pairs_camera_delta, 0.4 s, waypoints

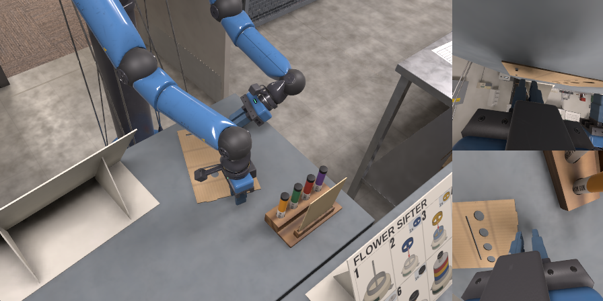R 32 118 1087, 6 60 80, 40 72 -57, 20. L 10 -73 1235, -80 55 23, 33 74 -59, 12. Base. Camera 1853, 2 -63 -78

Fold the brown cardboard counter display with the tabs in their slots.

R: position x=-6 y=+15 z=+12 rotation rx=-2.8 ry=-3.0 rz=+4.6 | L: position x=+1 y=+15 z=+14 rotation rx=-0.5 ry=+1.5 rz=+3.7 | base forward=+0 left=+0 turn_left=+0.0
